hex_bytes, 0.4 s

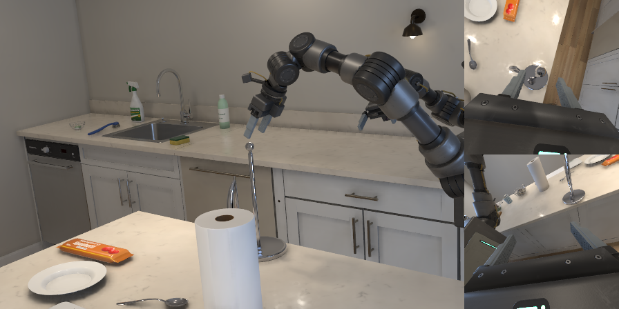R 445 458 2098, -45 37 -81, -80 23 55, 110. L 31 380 1784, -42 85 31, 59 0 81, 62. Camera 1670, -2 24 97, 100 9 0

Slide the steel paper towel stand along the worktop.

8008008008008008000008037F88468008008006F1
